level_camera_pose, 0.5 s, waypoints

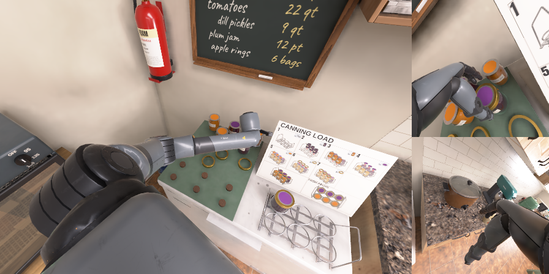R 626 297 -112, 2 100 0, 97 -2 25, 96, tips 17 -13 122, 29 106 123, 6 107 125, -18 107 121. L 217 612 540, -1 100 0, -32 0 -95, 80, tips 16 2 124, 28 -94 125, 6 -95 125, -13 -40 67. Base. Camera 740, 0 75 66, 100 0 0
R657574222502600500597498525096t500500500i500500500m500500500r500500500 L554653385499600500468500405080t500500500i500500500m500500500r500500500 B500500500

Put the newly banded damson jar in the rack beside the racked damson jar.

L554658385499600500468500405080r500500501
